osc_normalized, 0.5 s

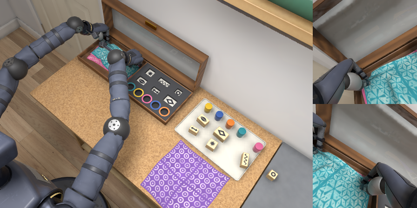R 757 54 27, 8 12 -99, 99 -10 7, 0, tips 15 38 125, 17 52 126, 7 45 63, -10 43 56, -22 42 51. L 799 244 26, 9 -14 -99, -99 7 -10, 0, tips 16 -38 126, 18 -52 126, 7 -45 63, -10 -43 56, -22 -42 51. Base. Camera 123 -504 1081, 43 27 -86, 57 -82 2

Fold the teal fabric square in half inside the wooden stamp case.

[-0.033, 0.000, 0.118, 0.000, 0.015, 0.000, 1.00, 0.000, 0.000, 0.000, 0.000, 0.000, 0.000, 0.000, 0.000, 0.000, 0.000, 0.000, 0.000, 0.000, 0.000, 0.000, -0.047, 0.004, 0.124, 0.013, 0.025, -0.013, 1.00, 0.000, 0.000, 0.000, 0.000, 0.000, 0.000, 0.000, 0.000, 0.000, 0.000, 0.000, 0.000, 0.000, 0.000, 0.000, 0.000, 0.000, 0.000]
